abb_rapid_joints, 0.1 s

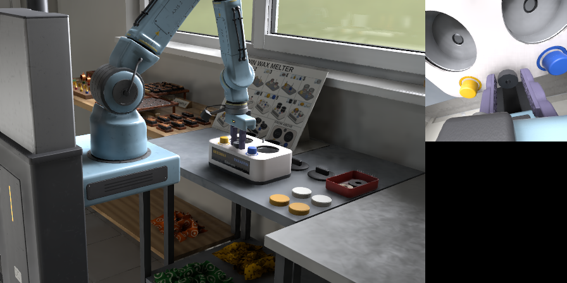R joints 10 33 -1 136 1 12 -8, 407 -66 96, 0 0 -100, -17 -98 0, 34. Torso joints 510. Base. Camera -598 -1191 556, 61 74 -29, 78 -63 2
MoveAbsJ [10.0,33.4,-1.1,135.9,0.5,12.2,-7.5], vmax, fine, tool0;
g_MoveTo 34.1;
Set_torso [510.3];
Set_base [0.0,0.0,0.0];

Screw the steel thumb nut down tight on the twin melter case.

MoveAbsJ [14.1,33.0,3.4,137.3,-13.0,11.3,-23.5], vmax, fine, tool0;
